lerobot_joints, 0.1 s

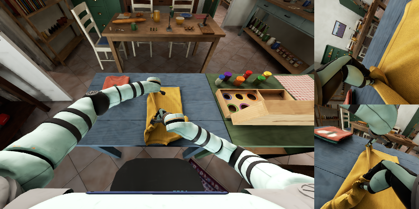R joints 27 23 -51 120 34 -95 113, 395 13 856, 0 46 -89, 99 -13 -7, 0, tips 10 31 104, 18 41 105, 4 45 107. L joints 71 15 -75 54 39 -72 83, 655 52 840, 20 29 -94, -98 13 -17, 0, tips 13 -30 105, 18 -42 105, 4 -42 106. Torso joints 277. Base. Head 0 50. Camera 126 9 1394, 56 0 -83, 0 -100 1
{"right_j1.pos": 26.7, "right_j2.pos": 22.7, "right_j3.pos": -50.8, "right_j4.pos": 119.7, "right_j5.pos": 33.7, "right_j6.pos": -95.1, "right_j7.pos": 112.9, "right_grip.pos": 0, "right_thumb_x.pos": 10.4, "right_thumb_y.pos": 30.6, "right_thumb_z.pos": 104.1, "right_index_x.pos": 18.1, "right_index_y.pos": 40.9, "right_index_z.pos": 105.1, "right_middle_x.pos": 3.9, "right_middle_y.pos": 45.2, "right_middle_z.pos": 107.1, "left_j1.pos": 71.4, "left_j2.pos": 14.8, "left_j3.pos": -75.1, "left_j4.pos": 54.2, "left_j5.pos": 38.8, "left_j6.pos": -72.3, "left_j7.pos": 83.0, "left_grip.pos": 0, "left_thumb_x.pos": 12.9, "left_thumb_y.pos": -30.1, "left_thumb_z.pos": 105.2, "left_index_x.pos": 17.7, "left_index_y.pos": -41.7, "left_index_z.pos": 105.4, "left_middle_x.pos": 4.2, "left_middle_y.pos": -42.3, "left_middle_z.pos": 105.8, "t1.pos": 277.0, "forward.pos": 0.0, "left.pos": 0.0, "turn_left.pos": 0.0, "pan.pos": 0.0, "tilt.pos": 50.0}

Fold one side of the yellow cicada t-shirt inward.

{"right_j1.pos": 29.4, "right_j2.pos": 19.7, "right_j3.pos": -51.5, "right_j4.pos": 119.7, "right_j5.pos": 36.1, "right_j6.pos": -102.7, "right_j7.pos": 113.8, "right_grip.pos": 1, "right_thumb_x.pos": 18.3, "right_thumb_y.pos": 67.6, "right_thumb_z.pos": 82.5, "right_index_x.pos": 13.8, "right_index_y.pos": 15.9, "right_index_z.pos": 89.1, "right_middle_x.pos": 4.4, "right_middle_y.pos": 28.2, "right_middle_z.pos": 97.2, "left_j1.pos": 71.0, "left_j2.pos": 17.6, "left_j3.pos": -73.9, "left_j4.pos": 58.1, "left_j5.pos": 39.4, "left_j6.pos": -72.0, "left_j7.pos": 83.6, "left_grip.pos": 0, "left_thumb_x.pos": 18.6, "left_thumb_y.pos": -70.2, "left_thumb_z.pos": 81.2, "left_index_x.pos": 14.7, "left_index_y.pos": -15.7, "left_index_z.pos": 89.4, "left_middle_x.pos": 4.6, "left_middle_y.pos": -28.7, "left_middle_z.pos": 96.6, "t1.pos": 277.0, "forward.pos": -0.1, "left.pos": 0.0, "turn_left.pos": 0.0, "pan.pos": -0.1, "tilt.pos": 50.0}
